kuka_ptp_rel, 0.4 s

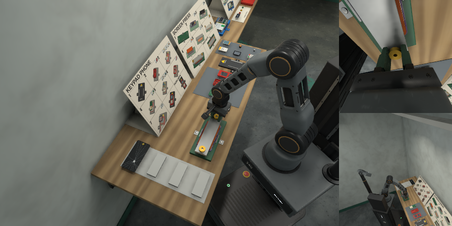R joints 74 20 131 0 29 82, 153 -321 51, 0 0 -100, 42 -91 0, 27. Torso joints 513. Base. Camera 701 209 1035, -29 -54 -79, -86 50 -2

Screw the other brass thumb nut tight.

PTP_REL {A1 0.00, A2 0.08, A3 -0.10, A4 0.01, A5 0.01, A6 17.54}
GRIP(17.2)
